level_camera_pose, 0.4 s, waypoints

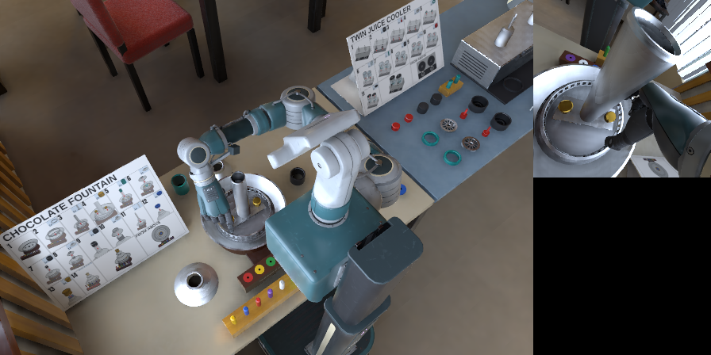R -151 1087 527, 7 100 6, 35 4 -94, 59, tips 18 -2 124, 15 100 125, 6 43 74, -10 40 66, -21 39 59. Base. Camera 1222, -3 86 51, 100 3 0
R462772382507600506535504406059t500500500i500500500m500500500r500500500l500500500 B500500500

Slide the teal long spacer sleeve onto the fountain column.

R462771382507600506534504406070t497495499i500504499m500500499l500500499
